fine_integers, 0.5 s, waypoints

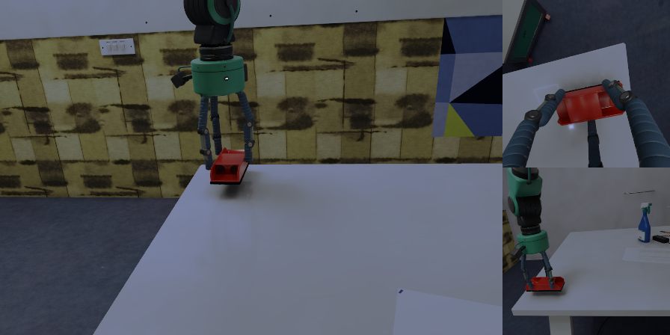R 783 38 820, 0 -1 -100, 28 96 -1, 81. Camera 335 -662 1128, 55 75 -38, 79 -61 -6
78310,3848,82022,-4472,-31089,88,8060

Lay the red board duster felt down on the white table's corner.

78555,3990,80878,-4472,-31117,-10,6756
